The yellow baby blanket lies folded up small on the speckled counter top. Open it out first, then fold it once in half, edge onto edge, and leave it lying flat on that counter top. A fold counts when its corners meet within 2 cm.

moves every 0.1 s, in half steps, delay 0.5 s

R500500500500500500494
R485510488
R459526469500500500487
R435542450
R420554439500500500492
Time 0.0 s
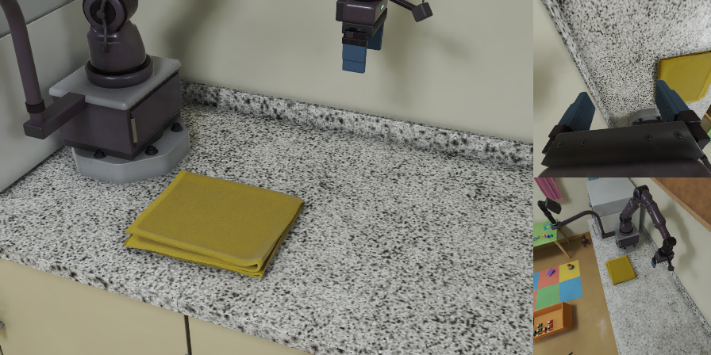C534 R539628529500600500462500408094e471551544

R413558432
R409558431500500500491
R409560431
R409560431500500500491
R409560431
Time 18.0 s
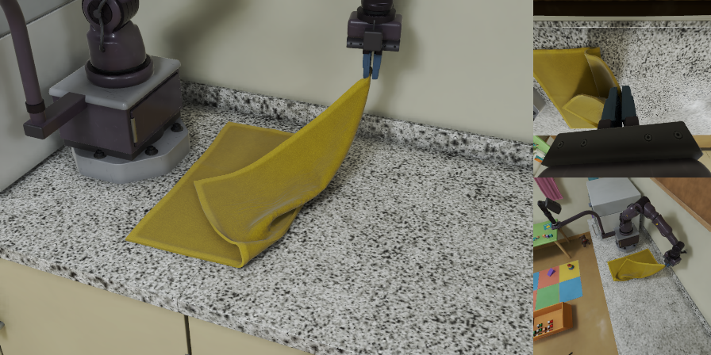C534 R549645545500600499598500481005e482562538

R557586478485484472500
R548586481485486472500
R542580487485486474500
R533566490488490479500
R525548495492492485500
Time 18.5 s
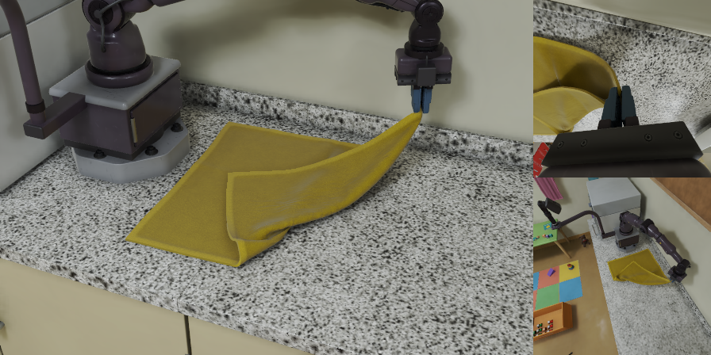C534 R571659535507600496600493499005e496587537

R514524498495496491500
R506506501498498496500
R502500500
hold
hold
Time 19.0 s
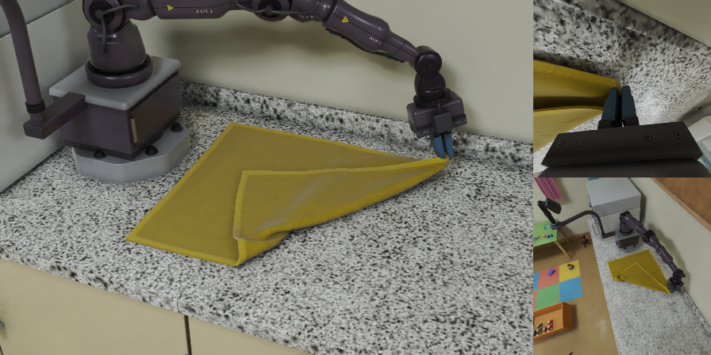C534 R583681530529595485595473513005e500604539

R500496500500500500525
R500488500
R500470500
R494452499502502502508
R470434499510508517500
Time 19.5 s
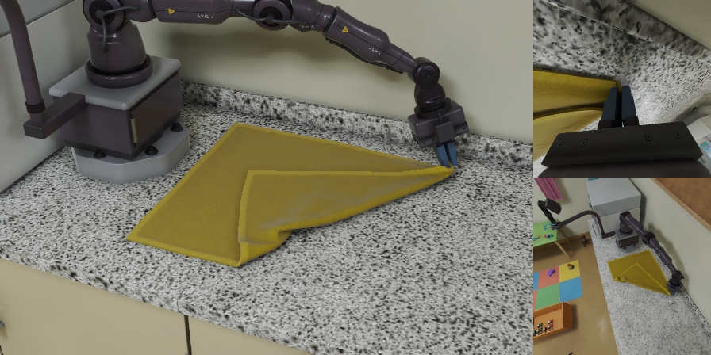C534 R585684529533593484594469516005e500607540

R442430497519516530500
R418450497519524526500
R400474497514530518500
R386490495511536513500
R374498494509540509503
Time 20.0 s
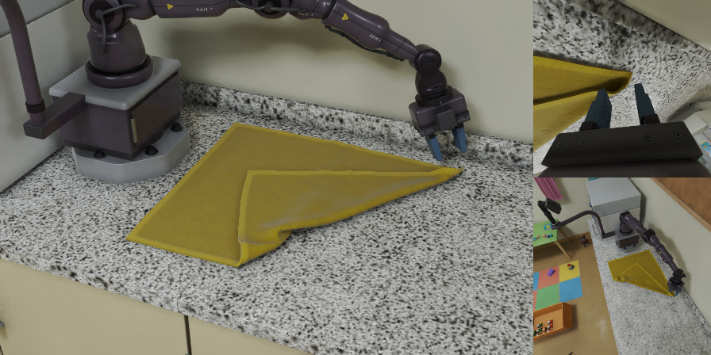C534 R583676529531594485595471514038e500602539

R366502495507542507500
R364504494505544507500
R366504495505544507500
R366502493507542507503
R364502492507542507503
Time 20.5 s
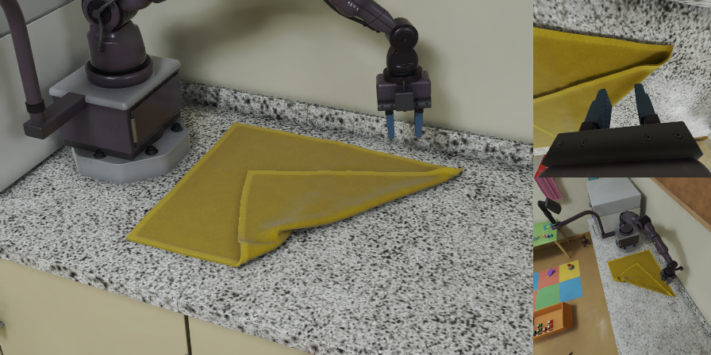C534 R558666528511599494598488485038e491579533

R364504494505544507500
R372516495505540507500
R384536495506534505500
R410548496504526504500
R440552499502516502500
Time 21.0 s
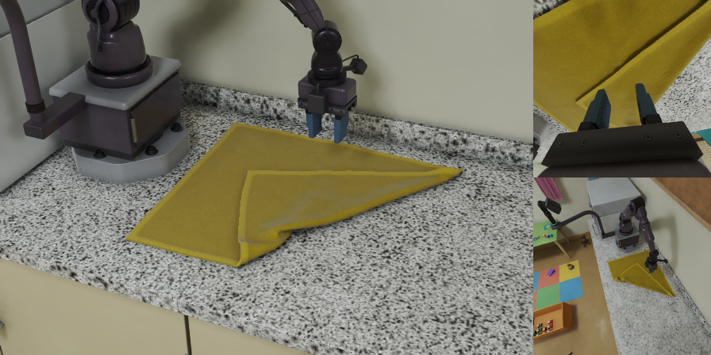C534 R521666527504600497585495448041e477559532

R468540498
R488518499
hold
hold
R498516500
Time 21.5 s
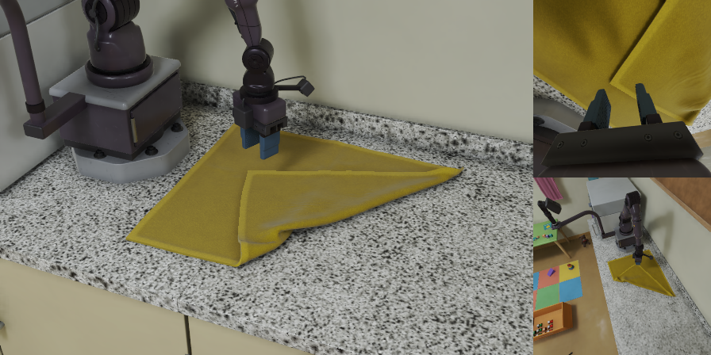C534 R492674526500600500565500424041e470553531

R496530498
R494532497
R496528498
R498522500
R500518500
hold
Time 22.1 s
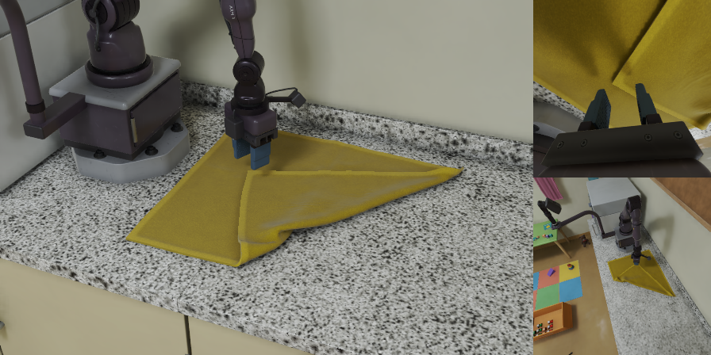C534 R489680525500600500564500423041e474557529

hold
R500500500
R500502500500500500473
hold
R500500500
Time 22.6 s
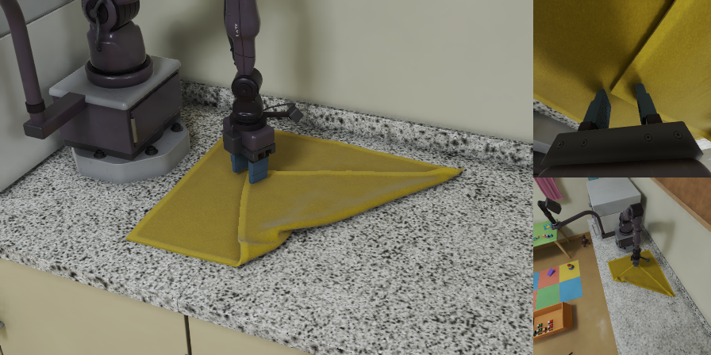C534 R488687525500600500564500423041e479564528

hold
hold
hold
R500498500
R500496500
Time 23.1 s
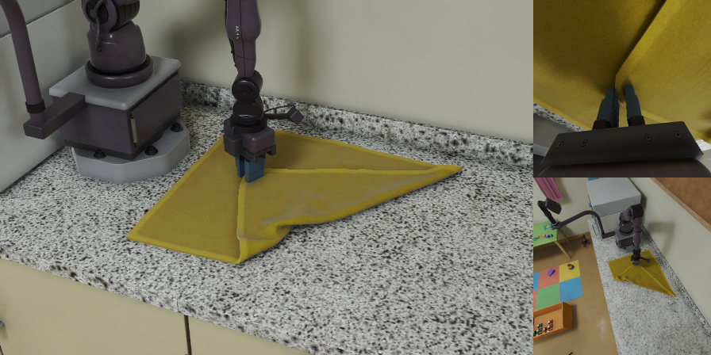C534 R488687525500600500564500423014e480564528

R500494500500500500493
R500494500500500500493
R500496500
R500496500
R500494500
R500490500
R500484500
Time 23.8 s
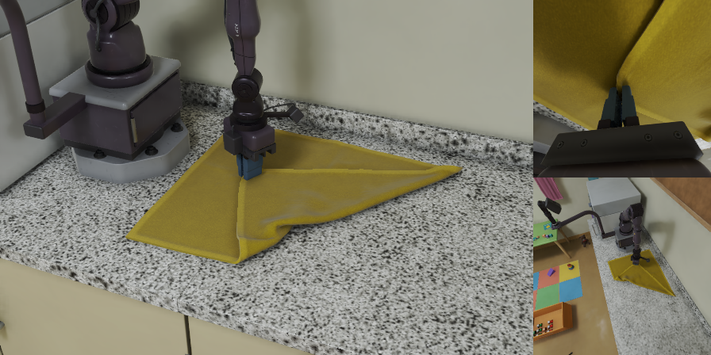C534 R488686525500600500564500423005e479563528

R500478500
R500480500
R500490500
hold
hold
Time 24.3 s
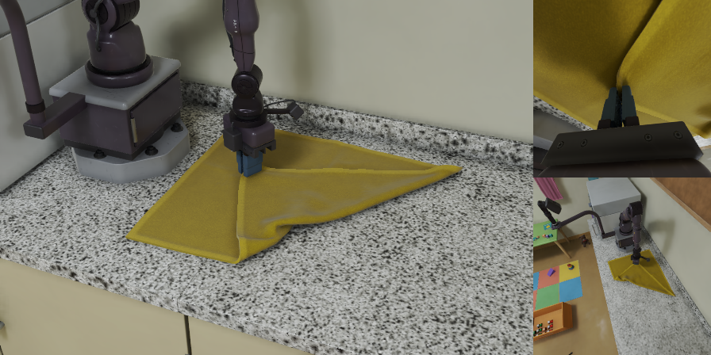C534 R488684525500600500564500423005e478562528

R510476487500502500500
R520450470500504500500
R527432459500506500500
R532426453500506500500
R536430446500508500500
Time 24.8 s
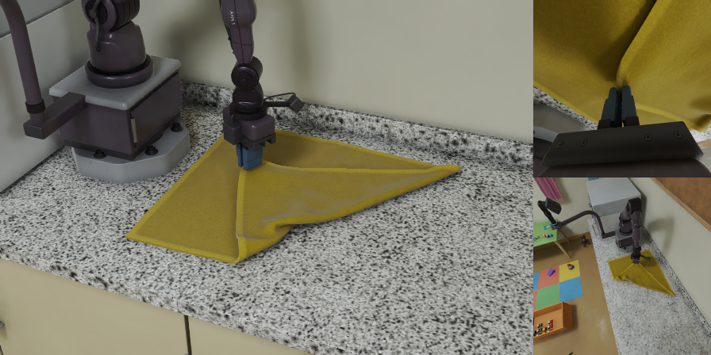C534 R488681525500600500564500423005e475558529

R541438438500508500500
R548452431500506500500
R551462427500506500500e506512483
R551472423500508500500
R553476422500506500500
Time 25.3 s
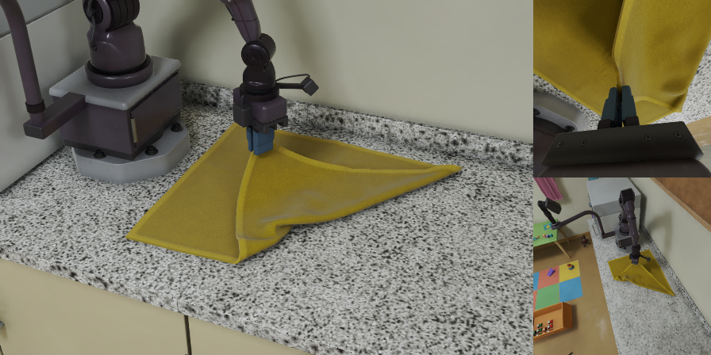C534 R496664514500600500560500420005e461549526

R554484420500506500500
R554490420498508500500
R556496418496508496500
R556504418497506490500
R556512418495506487500
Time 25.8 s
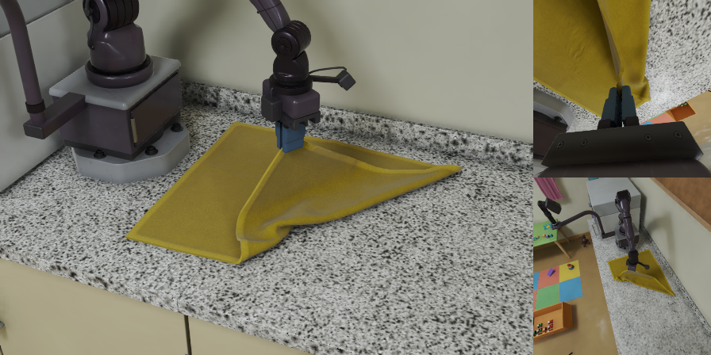C534 R508654495500600500555500416005e461551522

R556518418495508487500
R556526420496508485500
R555532422494506485500
R551542427492506481500
R546550435491506477500
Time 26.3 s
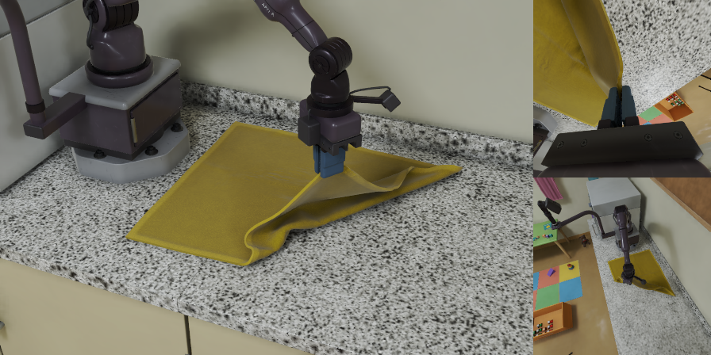C534 R523653473504600499549498413005e468563511

R541558442489506471500
R536566450488506466500
R531570455488506466500
R528566463490504469500
R522554470491504475500
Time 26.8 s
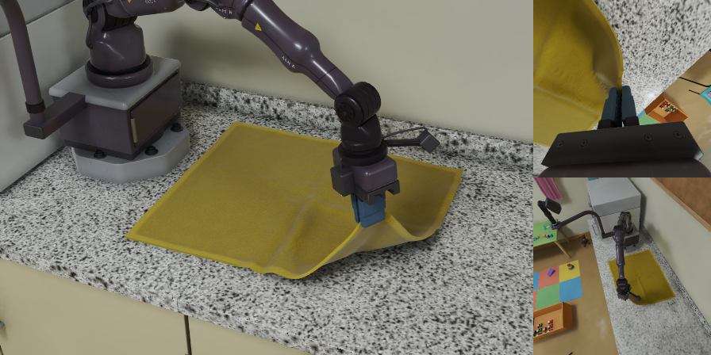C534 R538663450520598493542485410005e475588499

R517540478492504481500
R509522489495502487500
hold
hold
hold
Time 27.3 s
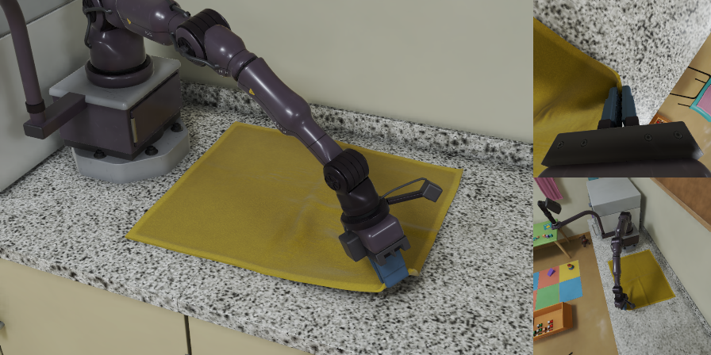C534 R546680439545588483531467411005e473607494

R500496500500500500515
R500494498498500502500
R503500494487504509500
R505508491476508513500
R503512488470510517500
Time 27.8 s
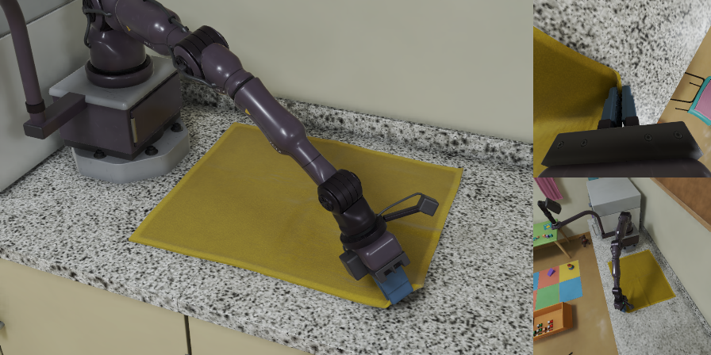C534 R547683438549585481529463411005e473610493

R502510486468510516500
R506506481469510509500
R509502473470508501500
R510498467472504495500
R510494469477502491506
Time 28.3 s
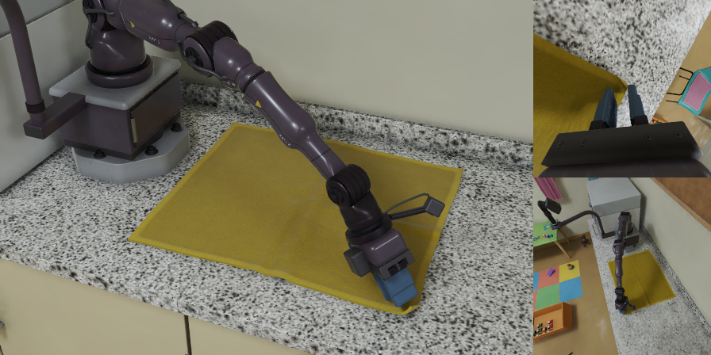C534 R547684436540585466528453417020e478609498

R504476480485500492500
R500456496496498496508
R493444509516494498500
R485444524536490498507
R484448538549484496500
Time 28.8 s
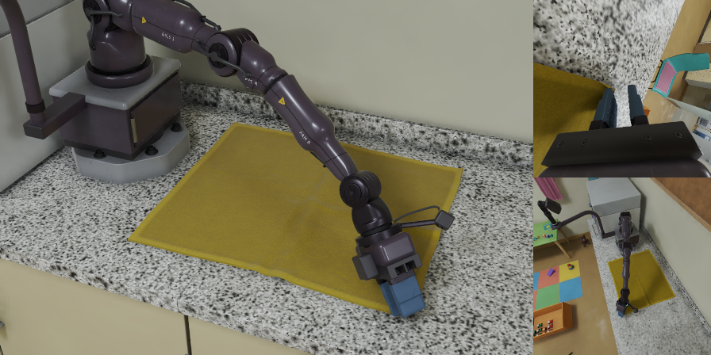C534 R549684429537574444524434429020e484614504

R480456550553480494500
R470466571540484499500
R459478592523488507500
R451494607513490512500
R447502615509492513500
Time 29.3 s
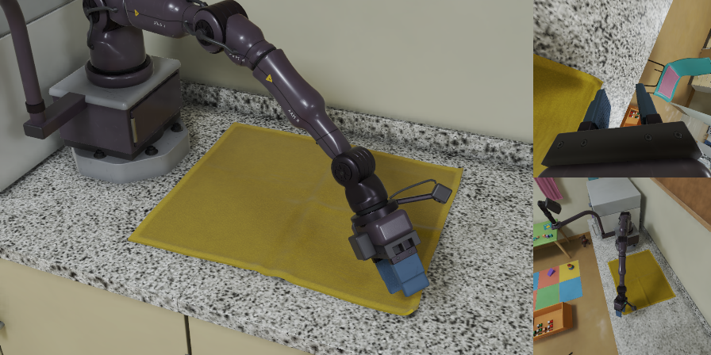C534 R548672431542579456525443422041e480601500

R444506618506494515500
R444506618504494515500
R444506618504494515500
R444506618504492515500
R444506616504492515500
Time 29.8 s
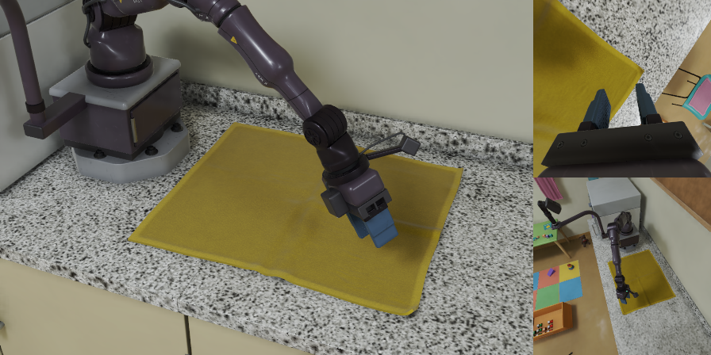C534 R536666457542589484538467414041e466576499

R444506616504494515500
R444506618504494515500
R444506618504494515500
R444506616504494515500
R444504616504494515500
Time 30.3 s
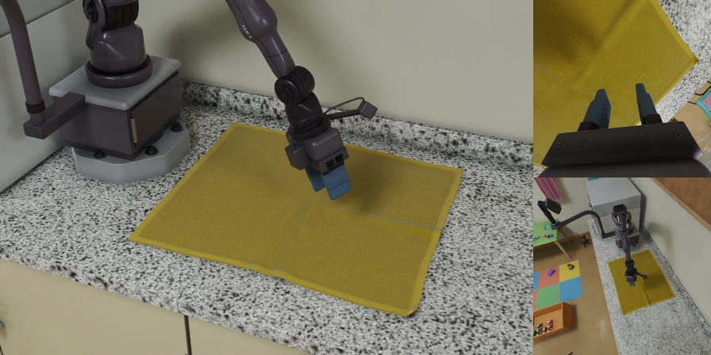C534 R523667486532594489546474415041e466562511

R444504616504494515500
R444506616504494515500
R444506616504494515500
R444504616504494515500
R444504616504494515500
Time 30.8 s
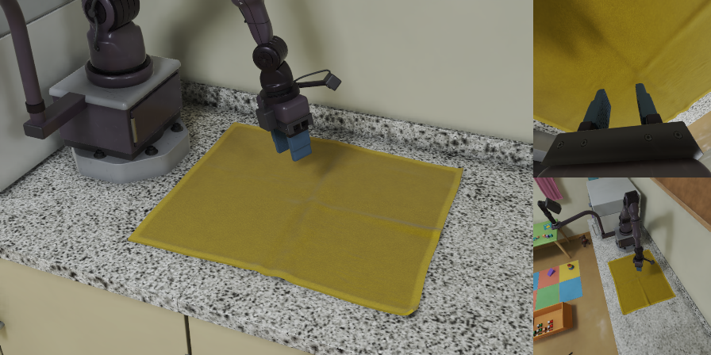C534 R508668518521598493553483417041e468553529

R447506615504494515500
R452522605505494513500
R455542593503494508500
R466552569502496504500
R479550544502496502500
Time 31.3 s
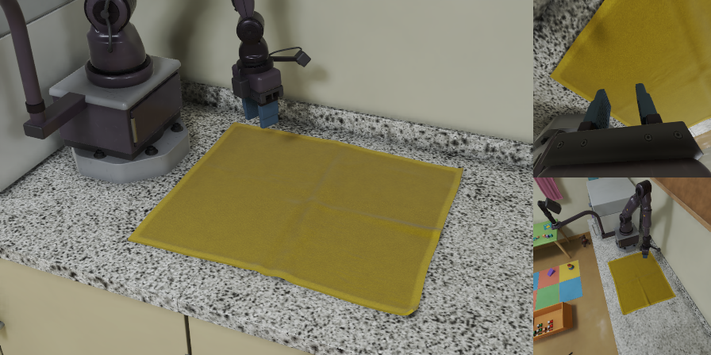C534 R492669550508600497559493420041e468548551

R492532521
hold
hold
hold
R500514502
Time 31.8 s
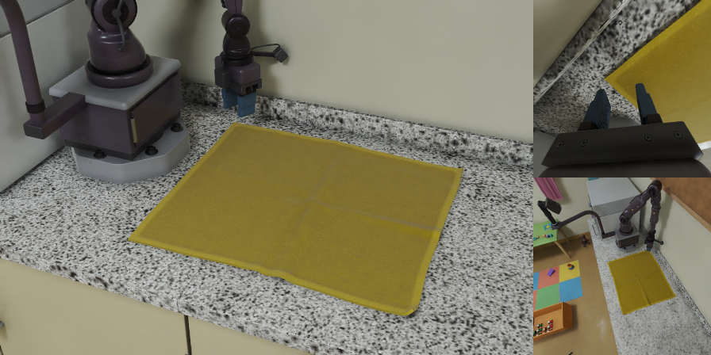C534 R481679575500600499564499423041e474556573

R500528502
R500530500
R500524500
R502518502
R500516500
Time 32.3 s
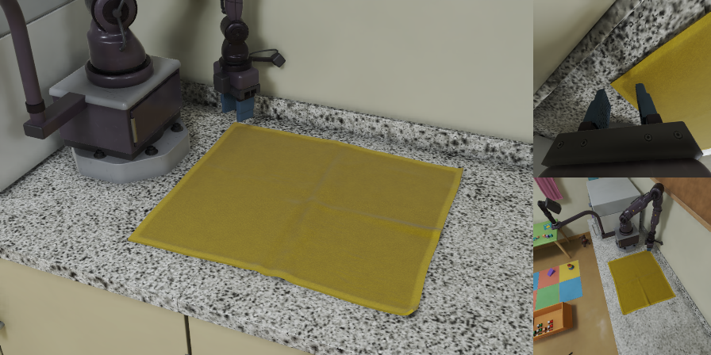C534 R481681575500600500564500423041e475557573

R500510500
hold
R500502500500500500490
R500502500500500500490
R498502500500500502490
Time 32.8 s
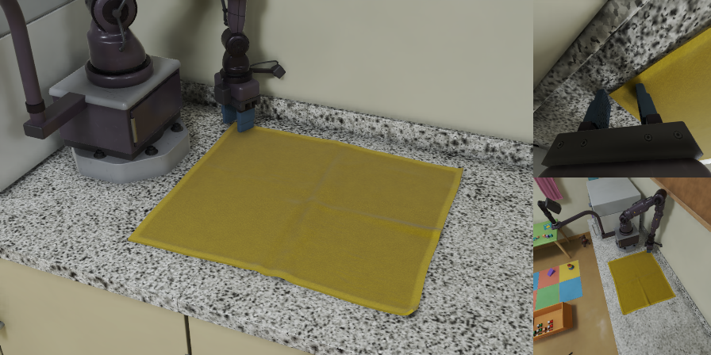C534 R481688576500600500564500423041e480564575

R498502500500500502490
R500502500500500500490
R500502502500500500490
R500502502502500500490
R498502500502500500494
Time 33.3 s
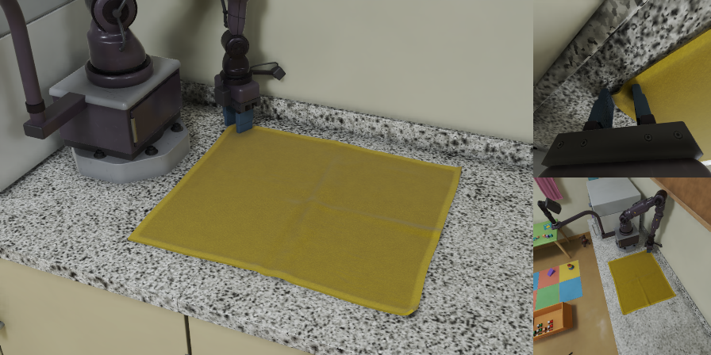C534 R481689576501600500564499423031e481565575

R498502500500500502494
hold
hold
hold
R498502502500500500490
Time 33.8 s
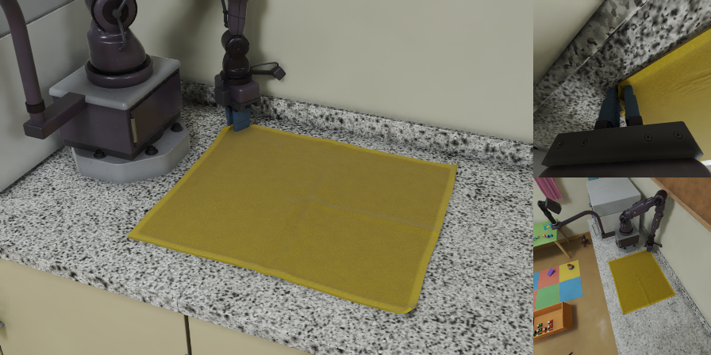C534 R481689576501600500564500423005e481565575

hold
R500500500
R500490500
R500478500
R500472500
R498474500
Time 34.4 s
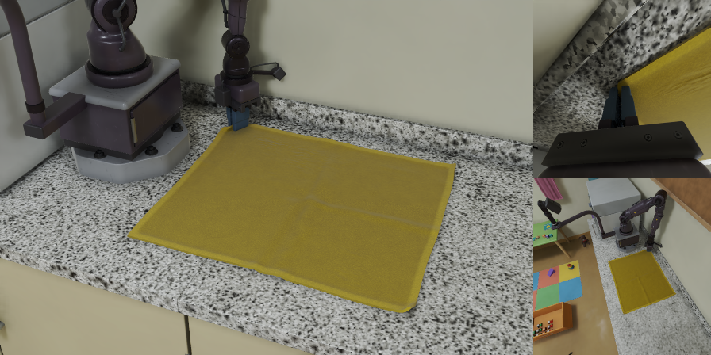C534 R481689576500600500564500423004e481565575

R500484500
hold
hold
hold
R509474489500514500500
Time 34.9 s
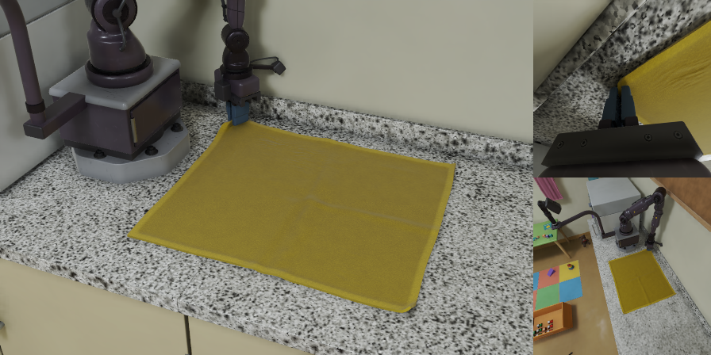C534 R481684576500600500564500423004e477560574

R519446476500528500500
R522434468502536500500
R520434466500538500500
R518434462500538500500e438456481
R515436457500538500500e438462483
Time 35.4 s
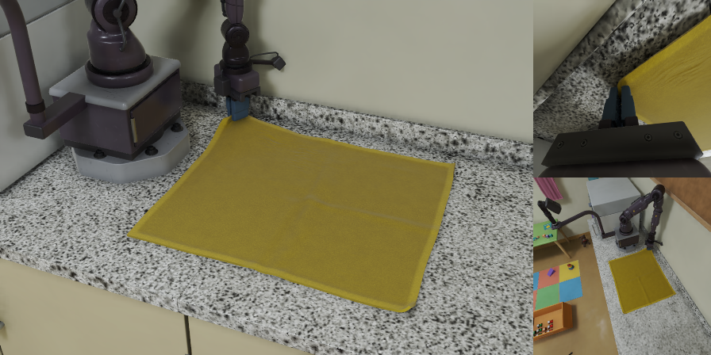C534 R481682575500600500563500422004e476559574

R511442453500538500500e446470478
R508450447498536500500e453476474
R503456438498536500500
R498460431500538502500
R491466424500538502500
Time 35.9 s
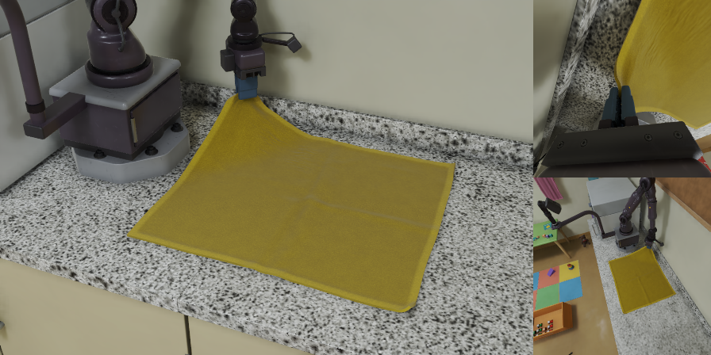C534 R486664566500600501533500406004e462546565

R485472418498538500500
R478476415498538500500
R471480416500538500500
R467486416500538500500
R465492417498538502500
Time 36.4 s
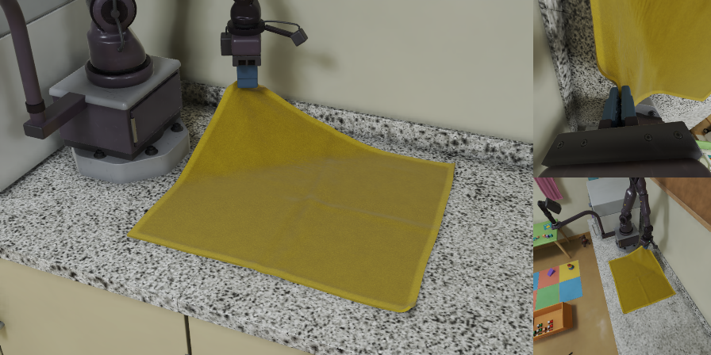C534 R487651549500600501499501400004e448539557

R461498419498536502500
R457504423500536500500
R452510428500538500500
R449514432498538500500
R447518438498538502500
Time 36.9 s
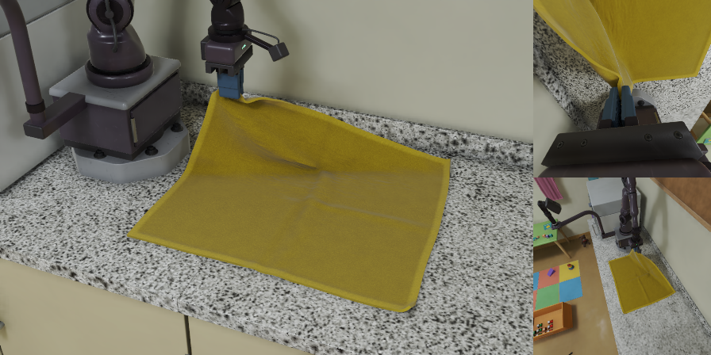C534 R479645524500600500460500408004e440537550

R446524443500538502500
R447530452500538500500
R448534460498538500500
R450542466498536502500
R451552468500536500500
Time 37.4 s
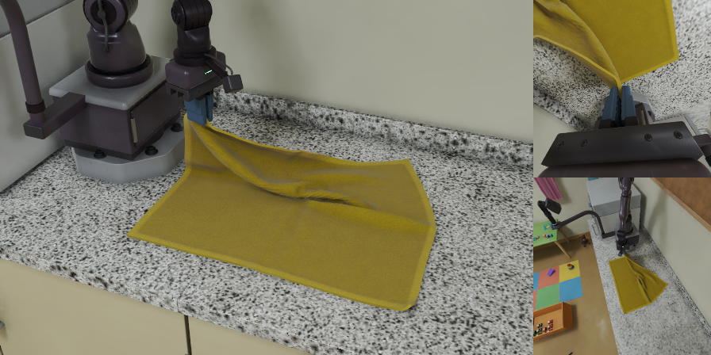C534 R467647506501600500434501425004e443538545

R456564465500538500500e528540417
R458572463500538500500e517550405
R462574465500536500500
R465572470500534500500
R473560475498528500500
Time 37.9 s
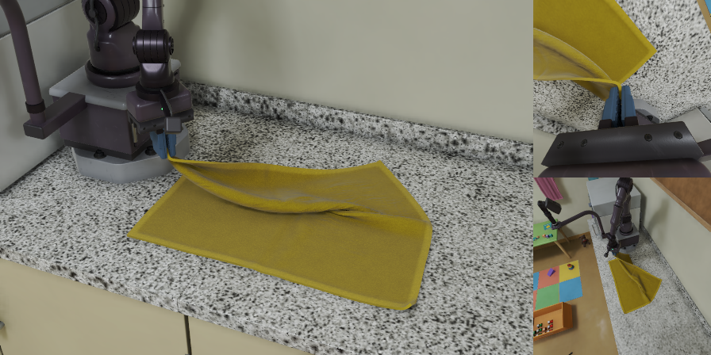C534 R452657495500600500412500452004e452542534

R480542482498520500500
R489522491
R496506498500504500500
hold
hold
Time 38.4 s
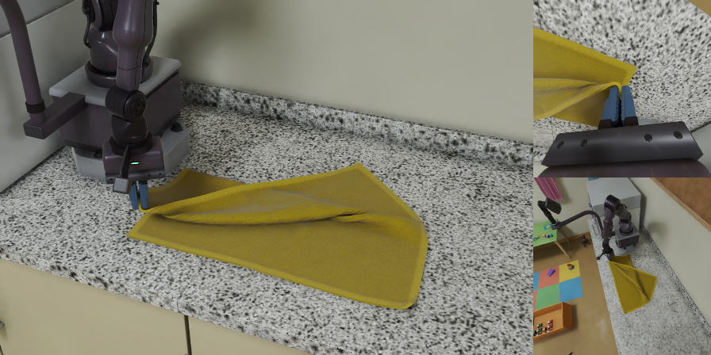C534 R442677486500600501401500484004e453556509

hold
hold
R498510502
R498520504
R500522504
R500518504500500500516
